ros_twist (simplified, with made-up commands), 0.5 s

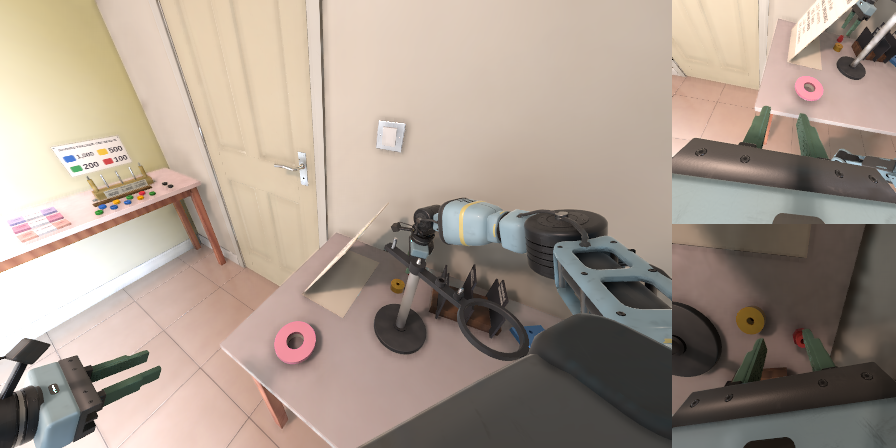R 554 -479 81, 10 6 -99, 81 -58 5, 51. L 409 219 218, 47 -67 -58, -82 -57 0, 38. Base. Head -21 35. Camera 120 -32 653, 76 -30 -58, -36 -93 0

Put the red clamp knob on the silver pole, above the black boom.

right_twist: {linear: {x: -0.023, y: -0.012, z: 0.011}, angular: {x: -0.09, y: 0.08, z: 0.72}}
right_gripper: {position: 0.051}
left_twist: {linear: {x: 0.000, y: 0.000, z: 0.000}, angular: {x: 0.00, y: 0.00, z: 0.00}}
left_gripper: {position: 0.038}
cmd_vel: {linear: {x: 0.000, y: 0.000}, angular: {z: 0.000}}
head: {pan: 0.00, tilt: 0.00}
